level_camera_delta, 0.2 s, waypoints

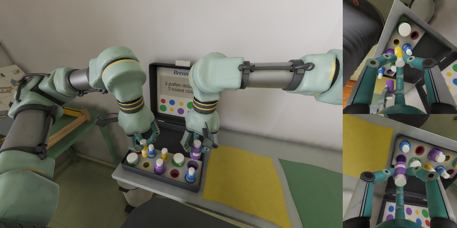R 85 339 284, 0 100 0, -84 0 54, 31, tips 0 -22 146, 21 12 146, -21 12 146. L -91 324 288, 3 99 11, -67 -6 74, 17, tips 0 17 146, 14 -8 146, -14 -8 146. Base. Head 20 36. Camera 476, 0 59 81, 100 0 0

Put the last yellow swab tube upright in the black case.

R498541499499501500485t500507497i491493496m508495497 L498541498500501500485t500493497i490505495m509505495 B500500500
